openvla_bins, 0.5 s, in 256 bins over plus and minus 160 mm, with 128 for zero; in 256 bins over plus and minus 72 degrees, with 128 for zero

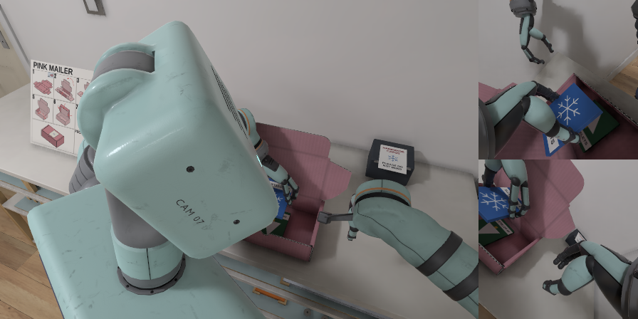R 238 142 641, 3 75 67, 34 -63 70, 34, tips 13 16 105, 17 63 106, 3 63 105. L 86 89 750, 4 75 66, -93 -22 30, 70, tips 13 2 105, 18 -81 107, 4 -81 105. Base. Camera 691, -3 -75 -67

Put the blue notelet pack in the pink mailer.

128 128 128 128 128 128 109 128 128 128 128 128 128 128 128 128 129 158 155 128 128 128 175 127 127 127 128 128 128 128 128 128 128 128 128
